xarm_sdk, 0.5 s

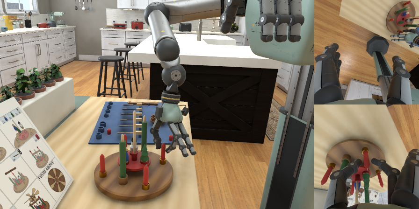R 453 -12 88, 15 18 -97, -53 84 7, 22, tips 0 -21 144, 23 99 132, 0 19 147, -23 101 130. L 418 301 478, 0 0 -100, 0 -100 0, 126, tips 0 76 145, 23 -74 147, 0 -74 147, -23 -74 147. Base. Camera 683 680 493, -26 -90 -34, -96 27 3
right.set_servo_cartesian([453.0, -12.4, 87.8, 175.7, 13.1, -148.7])
right.set_gripper_position(148)
right.move_thumb(0.0, -20.7, 144.5)
right.move_index(23.0, 99.1, 132.4)
right.move_middle(0.0, 19.0, 146.5)
right.move_ring(-23.0, 101.2, 130.0)
left.set_servo_cartesian([417.7, 301.0, 478.4, 179.9, 0.2, 0.0])
left.set_gripper_position(850)
left.move_thumb(0.0, 75.7, 144.9)
left.move_index(23.0, -74.0, 146.6)
left.move_middle(0.0, -74.0, 146.5)
left.move_ring(-23.0, -74.0, 146.5)
base.move(0.0, 0.0, 0.0)

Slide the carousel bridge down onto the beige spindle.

right.set_servo_cartesian([451.9, -21.7, 158.7, 175.6, 12.9, -148.8])
right.set_gripper_position(177)
right.move_thumb(0.0, -22.7, 144.4)
right.move_index(23.0, 102.2, 129.2)
right.move_middle(0.0, 20.8, 146.5)
right.move_ring(-23.0, 101.8, 129.5)
left.set_servo_cartesian([417.6, 301.1, 478.4, 180.0, 0.1, 0.0])
